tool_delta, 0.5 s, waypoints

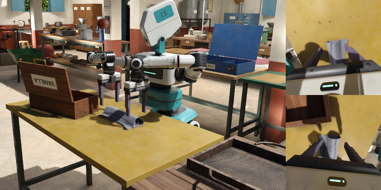R -184 504 1668, 0 100 0, 75 0 66, 96. L -26 504 1487, 0 100 0, -75 0 -66, 96. Base. Camera 1379, 0 27 96, 100 -2 0

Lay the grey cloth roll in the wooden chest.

R499500537500500499500 L499498538500500499501 B500500500
